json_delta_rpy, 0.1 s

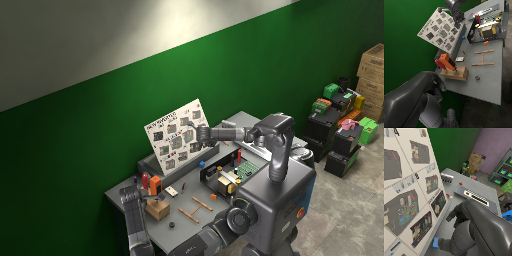R 599 -243 153, 34 3 -94, 8 -100 0, 26, tips 15 19 125, 15 75 126, 6 44 74, -10 40 66, -21 39 60. L 366 342 273, 0 -1 -100, -70 71 0, 27, tips 16 -18 107, 16 -76 107, 6 -43 74, -10 -40 66, -21 -39 60. Base. Camera -479 893 1375, 59 -57 -57, -70 -71 -1

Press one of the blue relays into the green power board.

{"right": {"grip": 0.26}, "base": {"forward": -0.4, "left": 3.3, "turn_left": 0.0}}
